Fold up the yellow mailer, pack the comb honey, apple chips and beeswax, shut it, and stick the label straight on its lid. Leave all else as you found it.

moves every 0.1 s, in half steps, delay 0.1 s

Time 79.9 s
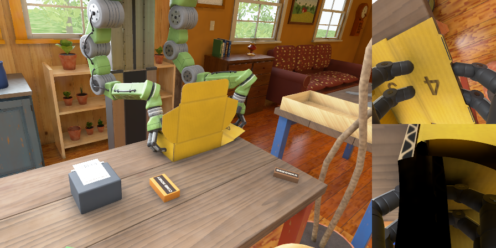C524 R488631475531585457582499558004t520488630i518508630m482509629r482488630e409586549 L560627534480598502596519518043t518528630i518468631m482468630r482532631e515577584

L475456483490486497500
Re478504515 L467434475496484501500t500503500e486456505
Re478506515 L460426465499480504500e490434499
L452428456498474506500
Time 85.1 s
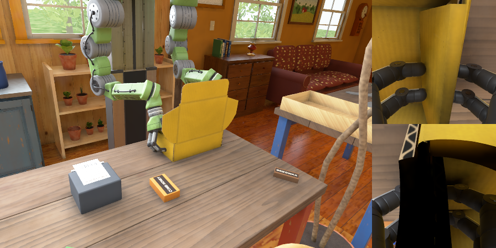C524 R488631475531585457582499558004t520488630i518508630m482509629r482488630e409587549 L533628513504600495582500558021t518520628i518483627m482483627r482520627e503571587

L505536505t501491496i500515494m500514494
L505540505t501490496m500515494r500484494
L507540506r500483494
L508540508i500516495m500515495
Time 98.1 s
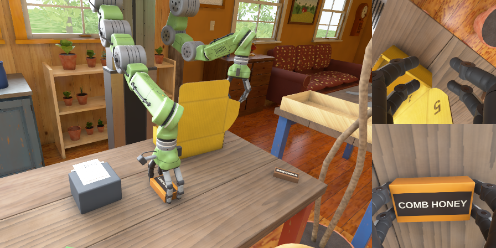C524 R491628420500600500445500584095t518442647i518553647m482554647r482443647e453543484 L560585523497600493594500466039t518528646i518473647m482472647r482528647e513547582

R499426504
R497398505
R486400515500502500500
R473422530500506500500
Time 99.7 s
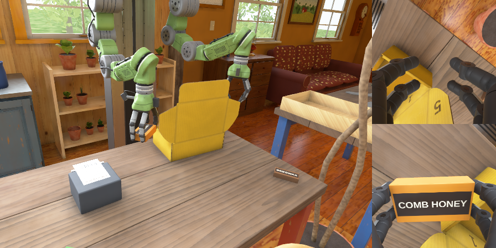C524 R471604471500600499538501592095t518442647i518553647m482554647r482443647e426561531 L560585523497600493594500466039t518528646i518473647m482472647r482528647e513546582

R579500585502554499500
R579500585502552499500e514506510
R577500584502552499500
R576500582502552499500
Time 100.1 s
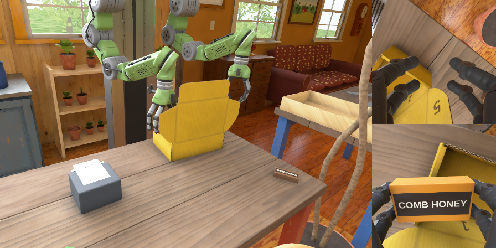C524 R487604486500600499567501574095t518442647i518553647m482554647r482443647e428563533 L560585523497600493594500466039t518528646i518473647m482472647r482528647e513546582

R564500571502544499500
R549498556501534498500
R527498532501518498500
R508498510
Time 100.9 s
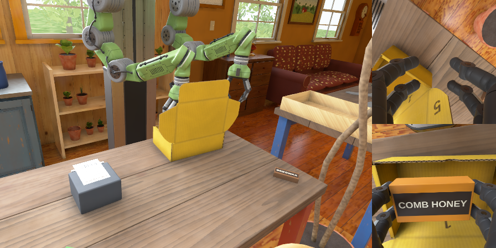C524 R500604500500600500586500550095t518442647i518553647m482554647r482443647e434565533 L560585523497600493594500466039t518528646i518473647m482472647r482528647e513546582

R499518502
R499540502r500516501
R498556501
R498566499
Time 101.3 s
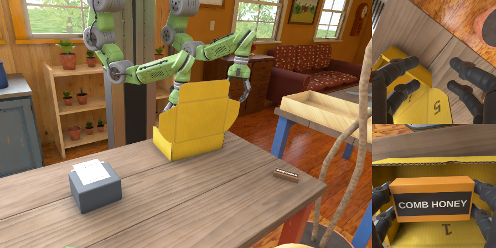C524 R500611500500600500586500550095t518442647i518553647m482554647r482443647e433567534 L560585523497600493594500466039t518528646i518473647m482472647r482528647e513546582

R498572501
R498568501
R498552501
R498532501t500504500i500491500m500491500r500512501
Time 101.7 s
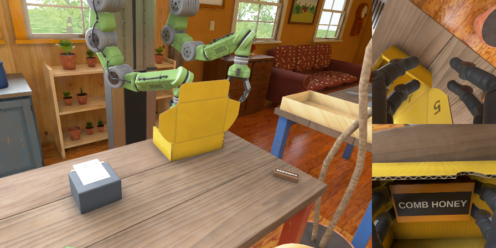C524 R500627500500600500586500550095t518442647i518553647m482554647r482443647e431572535 L560585523497600493594500466039t518528646i518473647m482472647r482528647e513546582

R498514501t500501500i500497500m500497500r500504500
Rt500499500i500501500m500501500r500499500
Rt500499500i500501500m500501500r500499500
Rt500498500i500502500m500502500r500498500
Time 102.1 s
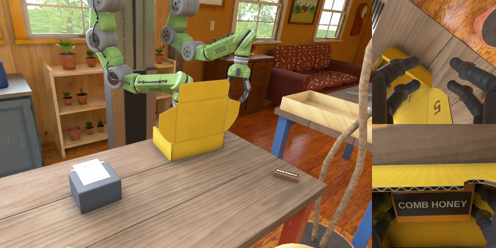C524 R500629500500600500586500550099t518441647i518555647m482556647r482441646e431573535 L560585523497600493594500466039t518528646i518473647m482472647r482528647e513546582

Rt500498500i500502500m500502500r500498500
Rt500495500i500507500m500506500r500495500
Rt500496500m500506500
Ri500505500m500505500r500497500
hold
R498494501t500501499
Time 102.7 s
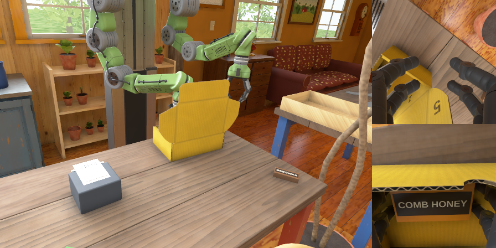C524 R500629500500600500586500550111t518436647i518562647m482562647r482436646e431573535 L560585523497600493594500466039t518528646i518473647m482472647r482528647e513546582

R500476500
R500456500i500501500m500501500
R498436501
R498422501
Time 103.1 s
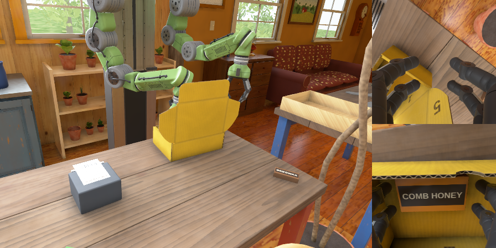C524 R500620500501600500586500550111t518437646i518563647m482563647r482436646e432571535 L560585523497600493594500466039t518528646i518473647m482472647r482528647e513546582

R499414502
R491418496499504502500t500499500i500501499m500501499r500499500
R460440465498516501500
R427466433494530500500t500498500i500502500m500502500r500498500 L500498500
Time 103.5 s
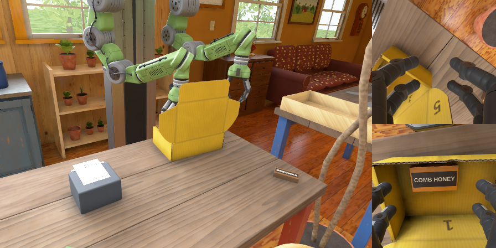C524 R498605499501600499588500548112t518436646i518564647m482564647r482436646e433567534 L560585523497600493594500466039t518528646i518473647m482472647r482528647e513546582

R410484418492538500500 L516498494
R406496417492538500500t500498500i500502500m500502500 L535500486
R406498415490538499500r500499500 L553500481
R407498414490538499500t500498500i500502500m500502500r500498500 L568498478
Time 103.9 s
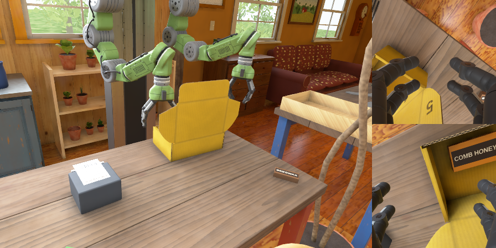C524 R479601481501600494597501523116t518434646i518566647m482566647r482434646e427566534 L566585521497600493594500466039t518528646i518473647m482472647r482528647e516546580

R406498415490538499500 L573498476
R410500418489538501500m500502500 L570498477
R421498430491532502500t500499500i500501500r500499500 L559498480
R438498446494526500500 L545498487
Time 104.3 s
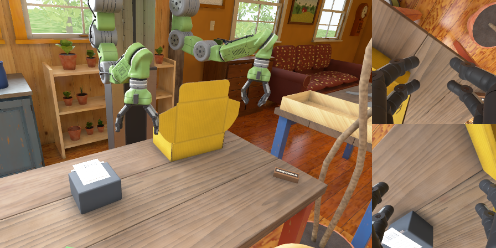C524 R460601463499599487600500495120t518432646i518568647m482568646r482432646e424568533 L581585516497600494594501466039t518528646i518473647m482472647r482528647e528543571

R464498472494514500500 L522498493
R487500493 L506496500
hold
hold
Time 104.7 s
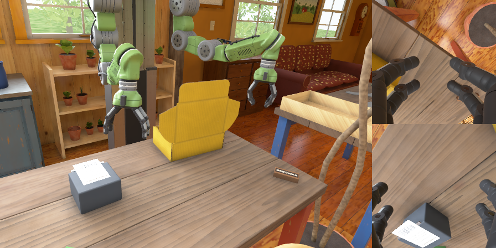C524 R454601457498599485599500486122t518431646i518569646m482569646r482431646e423568531 L586585514497600493594500466039t518528646i518473647m482472647r482528647e532542568

Re499480502 L498500501
Re499480502
hold
R498498501
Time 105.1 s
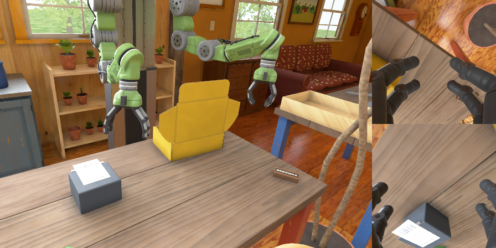C524 R454601457498599484599500487122t518431646i518569646m482569646r482431646e423567532 L586585514497600493594500466039t518528646i518473647m482472647r482528647e532542569

B502497501
B507490506
B513479512
B520468518
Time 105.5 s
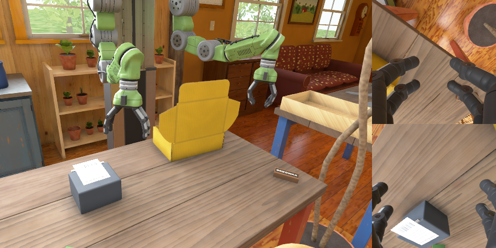C524 R455600455498599484599500488122t518431646i518569646m482569646r482431646e423567530 L586585514497600493594500467039t518528646i518473647m482472647r482528647e532542567

B527459522
B531453526
B534449528
B535448529
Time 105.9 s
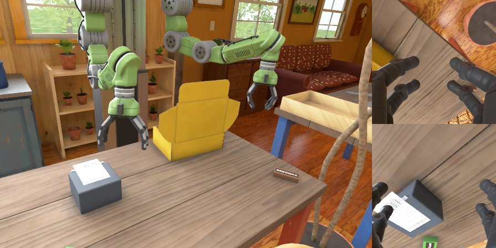C524 R456601434499599484600500495122t518431646i518569646m482569646r482431646e420567509 L582585501498600493597500474039t518528646i518473647m482472647r482528647e526542554

B534450528
B531454526
B527460523
B521468519
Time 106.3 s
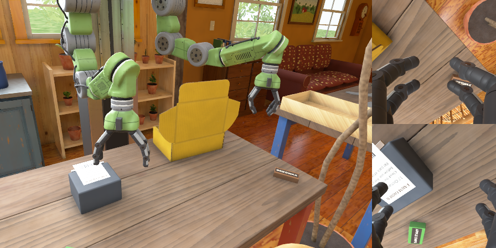C524 R461601408501599485600500504122t518431646i518569646m482569646r482431646e417567477 L581585487499600493599500483039t518528646i518473647m482472647r482528647e518542532

B515476513
B508487507
hold
hold
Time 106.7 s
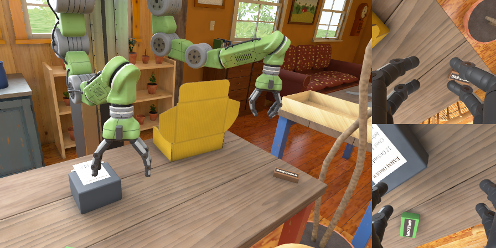C524 R462601401501599485600500507122t518431646i518569646m482569646r482431646e417567469 L580585483499600493599500486039t518528646i518473647m482472647r482528647e517542527

hold
hold
hold
hold
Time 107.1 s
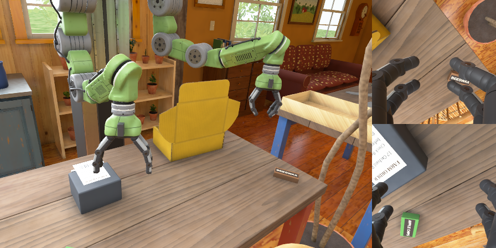C524 R463601403501599484600500507122t518431646i518569646m482569646r482431646e417567469 L581585485499600493599500486039t518528646i518473647m482472647r482528647e517542527

hold
hold
hold
hold
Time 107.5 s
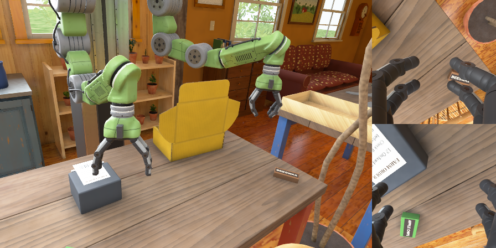C524 R462601402501599484600500507122t518431646i518569646m482569646r482431646e417567469 L580585484499600493599500485039t518528646i518473647m482472647r482528647e517542527

R491500481500486500500m500501500
R483502456500470500500t500499500i500501500r500499500
R475504438500458500500m500501500
R472504424500450500500t500498500i500502500m500501500r500498500
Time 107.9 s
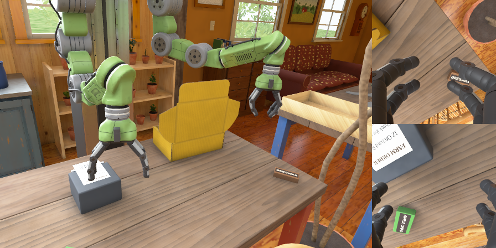C524 R460601396503599485598500522123t518431646i518569646m482570646r482431646e418566467 L581585484499600493599500485039t518528646i518473647m482472647r482528647e517542527

R469504422500448500500
R469504422498446499500m500501500
R469502422498446499500i500501500m500501500
R471502422498446499500t500499500i500501500m500502500r500499500
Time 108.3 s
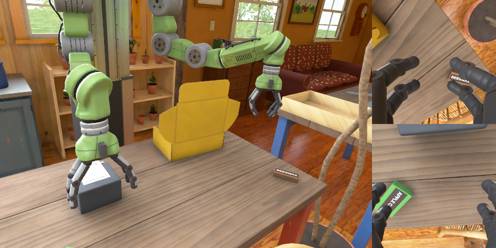C524 R453603376510599488578500563126t518429646i518571646m482571646r482429646e420563453 L580585484499600493599500485039t518528646i518473647m482472647r482528647e517542527

R471502420498446499500i500501500
R469502420498446499500t500498501r500498501
R469502422498446499500i500501501m500501501
R470506424498446501500i500501500
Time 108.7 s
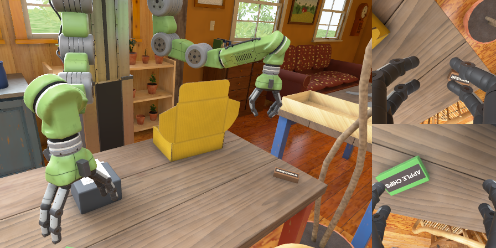C524 R448604361514599493551499586126t518427646i518572646m482573646r482427646e421559441 L580585484499600493599500485039t518528646i518473647m482472647r482528647e517542527

R473514429498452501500i500501500m500501500
R478526441498460499500
R488546468498476499500
R496556493
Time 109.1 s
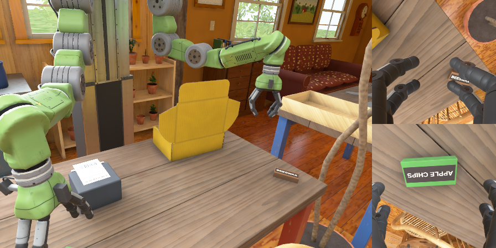C524 R442609346516599498519499598126t518426647i518574646m482574647r482426647e420551425 L580585484499600493599500485039t518528646i518473647m482472647r482528647e517542527

R501538504
hold
hold
hold
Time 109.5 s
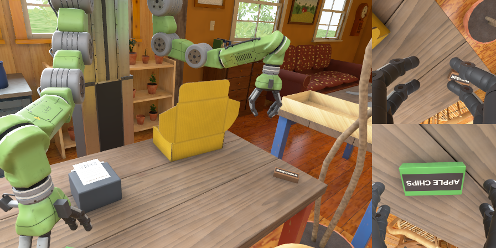C524 R442615346516599497518500598126t518426647i518574646m482574646r482426647e420552424 L580585484499600493599500485039t518528646i518473647m482472647r482528647e517542527

hold
hold
R500520500
R498540499t500502499i500498500m500498500r500502499
R496546501t500504501i500494502m500493502r500505502
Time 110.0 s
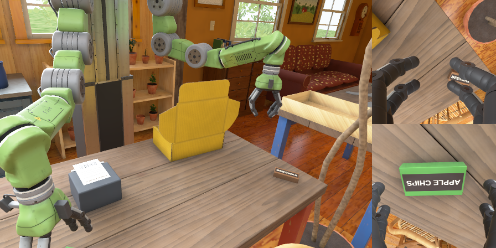C524 R443617346516599497518500598126t518426647i518574646m482574646r482426647e420552424 L580585484499600493599500485039t518528646i518473647m482472647r482528647e517542527

R498542499t500501500i500498500m500498500r500501500
R499536502t500501500i500498500m500498500r500501500
R499528502t500504501i500494502m500494502r500507502
R499514502t500502499i500499499m500499499r500502499
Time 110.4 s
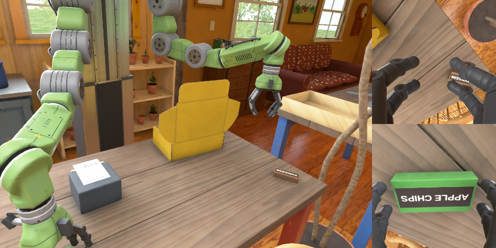C524 R442627345515599498518499598125t518429647i518570647m482570647r482429648e420553423 L580585484499600493599500485039t518528646i518473647m482472647r482528647e517542527

Rt500502501i500496501m500496501r500503501
Rt500499499i500502499m500502499r500497498
R499498504t500502500i500498500m500498500r500501500
Rt500506501i500492502m500492502r500508502
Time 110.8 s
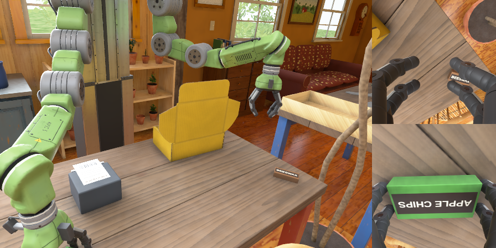C524 R442629345516599497518500598119t518432647i518567648m482567647r482432648e420554423 L580585484499600493599500485039t518528646i518473647m482472647r482528647e517542527

Rt500504499i500498499m500497499r500502499
Rt500507500i500494499m500494499r500506499
Rt500502500i500502499m500503499r500496499
Ri500497501m500497501r500502501
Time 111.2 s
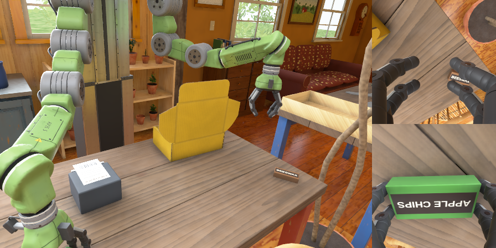C524 R442629346515599497518500598109t518437647i518562647m482562647r482437648e420554423 L580585484499600493599500485039t518528646i518473647m482472647r482528647e517542527

Rt500504502i500491503m500490503r500509503
Rt500510501i500485502m500484502r500516502
Rm500487501r500513501
hold
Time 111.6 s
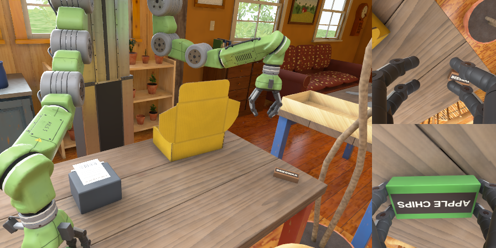C524 R442629346515599497518500598105t518440648i518560648m482560648r482440648e420554423 L580585484499600493599500485039t518528646i518473647m482472647r482528647e517542527

R499496502
R499482502
R499462502
R499432502
R499408504
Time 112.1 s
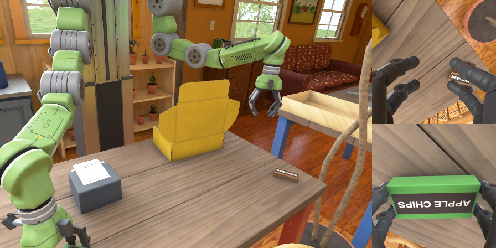C524 R442625345515599497518500598104t518440647i518560648m482560648r482440648e420554423 L580585484499600493599500485039t518528646i518473647m482472647r482528647e517542527

R499396502
R499402502
R499438502
R499478502
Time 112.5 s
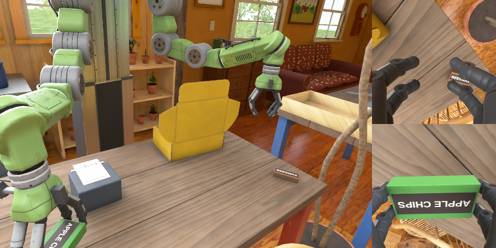C524 R442605346516599496518501598104t518440647i518560648m482560648r482440648e420550424 L580585484499600493599500485039t518528646i518473647m482472647r482528647e517542527

hold
hold
B500504495
B500514482
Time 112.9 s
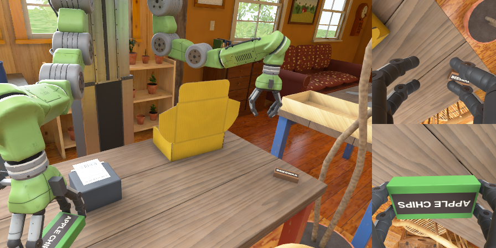C524 R442603345515599497518500598104t518440647i518560648m482560648r482440648e420549423 L580585484499600493599500485039t518528646i518473647m482472647r482528647e517542527

B500529465
B500542450
B501550441
B501552439
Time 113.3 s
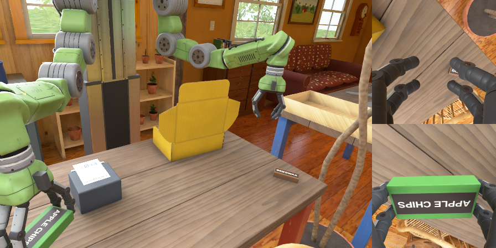C524 R431603352515599496528499596104t518440647i518560648m482560648r482440648e418549433 L582585477499600493597500476039t518528646i518473647m482472647r482528647e524542527

B501549443
B501539454
B501525469
B500509487
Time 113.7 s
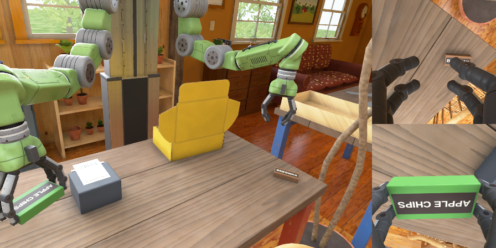C524 R419602371514599493543501590104t518440647i518560648m482560648r482440648e417549451 L589586468497600493592500460039t518528646i518473647m482472647r482528647e538542525

hold
hold
hold
hold
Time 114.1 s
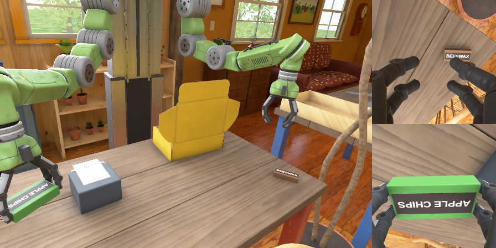C524 R415603372514599493546500589104t518440647i518560648m482560648r482440648e416549453 L587585465497600494591500458039t518528646i518473647m482472647r482528647e539542524

hold
hold
hold
hold
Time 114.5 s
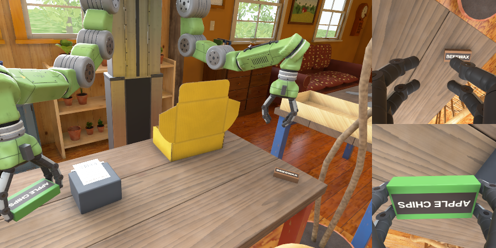C524 R416602372514599493545500589104t518440647i518560648m482560648r482440648e416549453 L588585466497600494591500458039t518528646i518473647m482472647r482528647e539542525

hold
R514496526503496503500 L501502498t500502500i500497500m500497500r500503500
R531494556507494506500 L508510494t500503500
R548494579508490508500 L513516489498500501500t500506500i500494500m500494500r500506500
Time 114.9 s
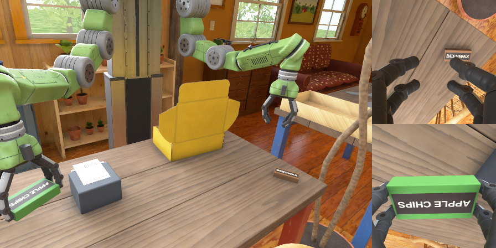C524 R417603374513599494545499590104t518440647i518560648m482560648r482440648e417549454 L588586465497600494591500458040t518528646i518472647m482472647r482528647e539542524

R554492593510488511500 L514518487t500502500i500497500m500498500r500502500
R558492600513488512500 L514518485496500501500t500506500i500493500m500493500r500507500
R557492600514488510500 L512518485t500502500i500497500m500497500r500503500
R557494600514486510500 L510518484t500507500i500493500m500492500r500508500
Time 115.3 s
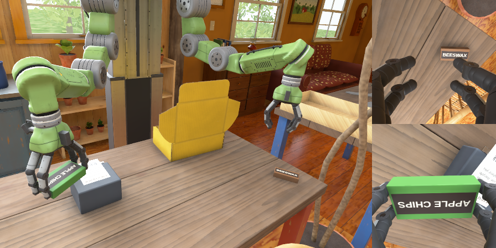C524 R429601395505600503537496593104t518440647i518560648m482560648r482440648e425554471 L591590461496600492591501458053t518535646i518466647m482466647r482534647e542543521

R556496602514486510500 L511518482496500501500t500502500i500498500m500498500r500502500
R557494600514488510500 L513518483t500507500i500493500m500493500r500507500
R557494600514488510500 L512518485t500502500i500497500m500498500r500502500
R558494602512492509500 L512518485498500499500t500507500i500492500m500493500r500507500
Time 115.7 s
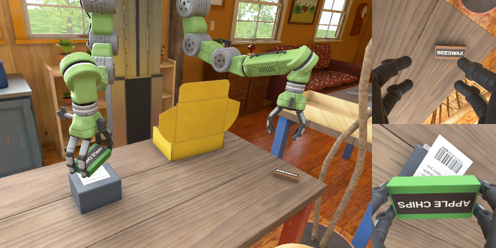C524 R440600414498599510529491595104t518440647i518560648m482560648r482440648e428553482 L593594457495599490591501458061t518539647i518462647m482461647r482539647e544543519

R556496602506498508500 L510518484496500501500t500502500i500498500m500498500r500503500
R556498602493510504500e486492583 L510516484t500507500i500493500m500493500r500507500
R556500603480522499500e468502597 L510516484496500499500t500502500i500498500m500497500r500503500
R554500603474528495500 L510516484t500507500i500493500m500492500r500507500
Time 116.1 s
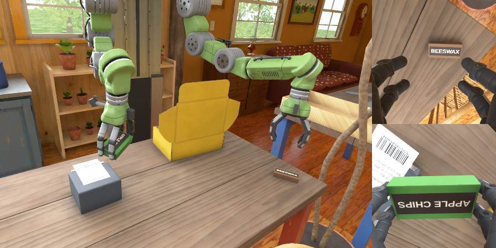C524 R452599436492599511530492595104t518440647i518560648m482560648r482440648e427552499 L596599453494599489591501458072t518544647i518456647m482456647r482544647e547543516

R554500603476532496500 L510518484498500499500t500502500i500497500m500497500r500503500
R560500596484536498500 L511516480496500501500t500507500i500492500m500493500r500507500
R568506588494542500500 L511520482t500502500i500497500m500498500r500502500
R578506580502548501500e508502477 L507522487t500507500i500493500m500493500r500507500
